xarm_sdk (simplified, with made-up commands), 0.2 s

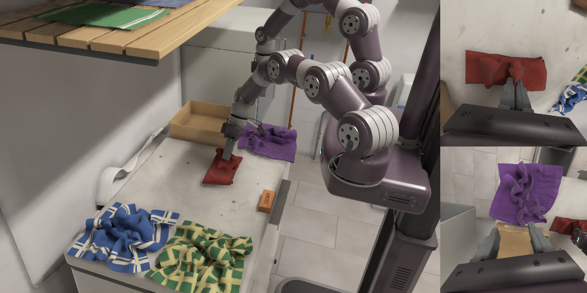R 434 -369 209, 0 1 -100, -34 94 1, 60. L 476 -79 61, 15 35 -93, -8 94 34, 7. Base. Camera 142 968 812, 27 -79 -54, -94 -34 2
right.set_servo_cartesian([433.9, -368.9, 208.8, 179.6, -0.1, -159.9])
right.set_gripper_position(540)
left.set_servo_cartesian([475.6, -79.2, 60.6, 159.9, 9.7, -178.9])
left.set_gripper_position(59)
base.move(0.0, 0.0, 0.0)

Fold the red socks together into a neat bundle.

right.set_servo_cartesian([434.0, -369.0, 208.7, 179.6, -0.1, -159.9])
left.set_servo_cartesian([478.4, -84.4, 48.7, 158.9, 9.8, -182.1])
left.set_gripper_position(38)
base.move(0.1, 0.0, 0.0)
